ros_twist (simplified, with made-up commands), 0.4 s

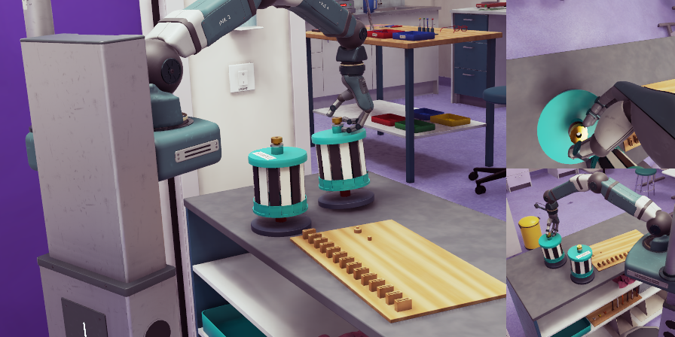R 711 23 218, -9 60 -80, 12 -79 -60, 32, tips 14 1 124, 20 39 110, 5 57 126. Base. Camera -900 -1119 628, 71 65 -25, 66 -75 -6

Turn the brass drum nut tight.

twist: {linear: {x: 0.000, y: 0.000, z: 0.000}, angular: {x: 0.00, y: 0.00, z: 0.00}}
gripper: {position: 0.025}
thumb: {thumb_x: 0.000, thumb_y: 0.000, thumb_z: 0.000}
index: {index_x: -0.006, index_y: -0.007, index_z: 0.003}
middle: {middle_x: 0.000, middle_y: 0.002, middle_z: 0.002}
cmd_vel: {linear: {x: 0.000, y: 0.000}, angular: {z: 0.000}}
